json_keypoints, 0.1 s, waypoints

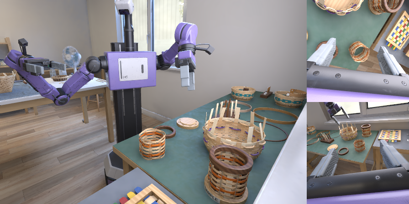R 414 -424 319, 67 73 -13, 74 -67 0, 94. L 682 63 260, 37 -12 -92, 63 -69 35, 94. Base. Camera 1213 -299 400, -88 36 -31, 38 93 0
{"right": {"points": [334.1, -511.4, 335.1, 372.3, -385.1, 319.0, 456.5, -461.9, 319.5]}, "left": {"points": [638.1, 77.5, 370.2, 718.4, 23.2, 279.4, 646.2, 102.1, 239.9]}, "base": [0.0, 0.0, 0.000]}

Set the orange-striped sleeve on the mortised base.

{"right": {"points": [333.9, -511.9, 335.3, 372.0, -385.6, 319.4, 456.3, -462.4, 319.8]}, "left": {"points": [639.0, 7.4, 372.4, 705.7, -57.8, 277.9, 686.8, 52.7, 257.1]}}
